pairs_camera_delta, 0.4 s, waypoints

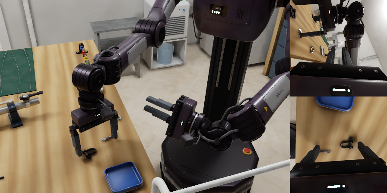R -139 133 911, 3 87 50, -77 34 -54, 110. L 14 22 882, -88 -38 29, 25 -87 -42, 19. Camera 665, 1 -82 -58

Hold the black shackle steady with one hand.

R: position x=+1 y=+11 z=+8 rotation rx=+1.8 ry=+0.6 rz=-0.8 | L: position x=+1 y=-1 z=+0
